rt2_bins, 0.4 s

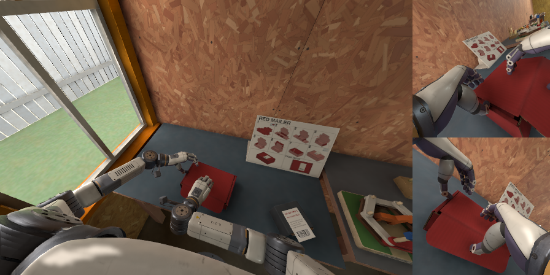R 397 128 85, 39 -6 -92, 91 -15 40, 78, tips 14 0 124, 21 93 125, 4 93 125, -13 94 122, -28 95 107. L 489 213 97, 11 -54 -84, -63 61 -48, 51, tips 14 -15 121, 21 -80 126, 4 -81 125, -13 -81 122, -27 -83 109. Camera 125 22 749, 67 20 -72, 28 -96 0

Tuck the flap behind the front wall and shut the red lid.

0 128 128 128 128 128 128 61 128 128 128 128 128 128 128 128 128 128 128 128 128 128 128 130 128 139 129 127 127 85 129 128 128 128 128 128 128 128 128 128 128 128 128 128 128
